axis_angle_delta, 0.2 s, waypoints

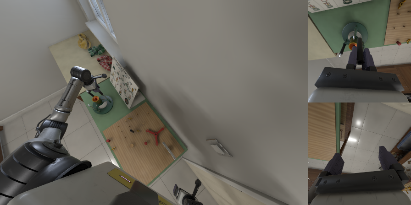R 50 -250 203, 0 0 -100, 0 -100 0, 94. L 350 565 305, 0 0 -100, -72 -69 0, 16. Base. Head 27 68. Camera 211 26 960, 33 17 -93, 46 -89 0

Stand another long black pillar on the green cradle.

right position: 0.0 0.0 0.0
left position: 0.7 1.8 0.8; rotation: 0.99 -0.15 -0.02 0.2; gripper: 0.9
base: 0.0 0.0 0.0
